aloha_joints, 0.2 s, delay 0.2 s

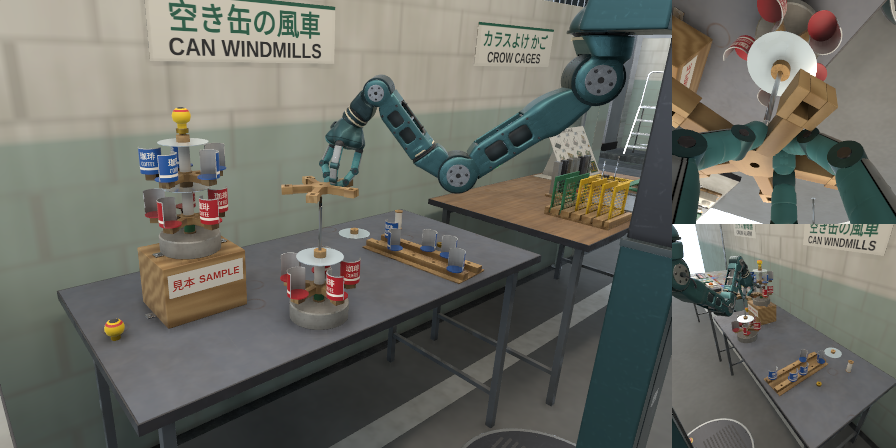R joints -36 45 96 -10 -101 -139, 515 340 351, -3 33 -94, -100 5 5, 6, tips 0 -23 151, 4 3 151, -5 3 152. Torso joints 716. Base. Camera -301 1183 643, 66 -68 -32, -71 -70 2
[-0.622, 0.779, 1.674, -0.182, -1.754, -2.435, 0.04, 0.000, -0.023, 0.151, 0.004, 0.003, 0.151, -0.005, 0.003, 0.152, 0.716, 0.000, 0.000, 0.000]

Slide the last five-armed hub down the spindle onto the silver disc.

[-0.622, 0.765, 1.672, -0.183, -1.737, -2.431, 0.39, 0.000, 0.018, 0.121, -0.041, -0.023, 0.089, 0.041, -0.024, 0.087, 0.716, 0.000, 0.000, 0.000]
